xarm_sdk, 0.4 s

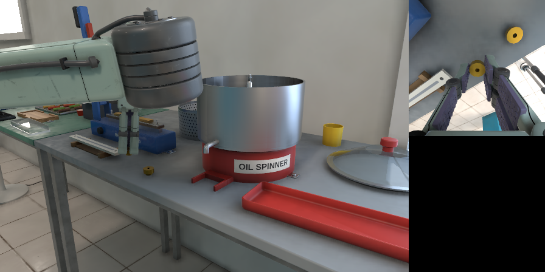R 567 3 817, -9 7 -99, -62 -79 0, 22. Base. Camera 146 -601 1048, 73 63 -29, 65 -76 -2
arm.set_servo_cartesian([566.7, 2.6, 817.5, 180.0, 6.8, -38.0])
arm.set_gripper_position(158)
base.move(0.0, 0.0, 0.0)

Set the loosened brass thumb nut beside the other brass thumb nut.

arm.set_servo_cartesian([566.3, 2.5, 785.6, 180.1, 6.5, -38.0])
arm.set_gripper_position(3)
base.move(0.1, 0.0, 0.0)
